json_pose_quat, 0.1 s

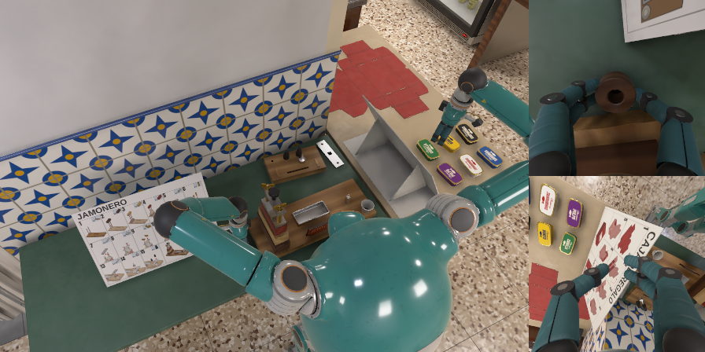R 298 -452 346, 1 1 -100, -48 88 1, 20, tips 0 -19 145, 12 18 147, -12 18 146. L 374 241 24, 0 0 -100, 98 -22 0, 45, tips 0 31 145, 12 -31 146, -12 -31 146. Base. Camera -244 409 1336, 53 -23 -82, -41 -91 -1
{"right": {"position": [0.298, -0.452, 0.346], "rotation": [0.005, -0.248, 0.969, 0.006], "gripper": 0.020, "thumb": [0.000, -0.019, 0.145], "index": [0.012, 0.018, 0.147], "middle": [-0.012, 0.018, 0.146]}, "left": {"position": [0.374, 0.241, 0.024], "rotation": [0.000, 0.780, 0.626, 0.002], "gripper": 0.045, "thumb": [0.000, 0.031, 0.145], "index": [0.012, -0.031, 0.146], "middle": [-0.012, -0.031, 0.146]}, "base": [0.000, 0.000, 0.000]}

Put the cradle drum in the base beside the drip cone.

{"right": {"position": [0.295, -0.459, 0.346], "rotation": [0.006, -0.240, 0.971, 0.006]}, "left": {"position": [0.374, 0.241, 0.036], "gripper": 0.030, "thumb": [0.000, 0.005, 0.136], "index": [0.012, -0.010, 0.140], "middle": [-0.012, -0.009, 0.140]}}
